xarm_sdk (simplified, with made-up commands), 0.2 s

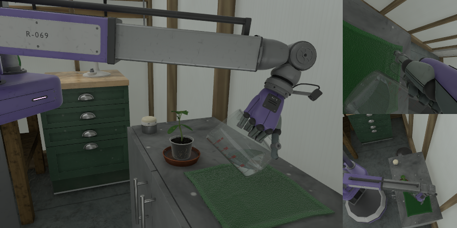R 659 299 923, -44 22 -87, 0 -97 -25, 0, tips 65 96 79, 21 31 62, 5 27 57, -11 25 49, -26 33 63. Camera 738 -324 1183, -41 86 -30, 90 43 0
arm.set_servo_cartesian([659.1, 299.4, 922.9, -164.0, 25.5, 7.1])
arm.set_gripper_position(0)
arm.move_thumb(64.7, 95.8, 79.3)
arm.move_index(21.2, 30.6, 62.2)
arm.move_middle(5.4, 27.2, 57.1)
arm.move_ring(-10.9, 24.5, 49.3)
arm.move_little(-26.3, 32.8, 62.9)

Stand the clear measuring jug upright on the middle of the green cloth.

arm.set_servo_cartesian([655.6, 296.6, 919.2, -158.6, 26.8, -1.6])
arm.move_thumb(63.7, 96.0, 79.5)
arm.move_index(21.5, 31.3, 60.0)
arm.move_middle(5.4, 29.3, 55.5)
arm.move_ring(-10.9, 25.9, 47.4)
arm.move_little(-27.3, 33.4, 61.7)
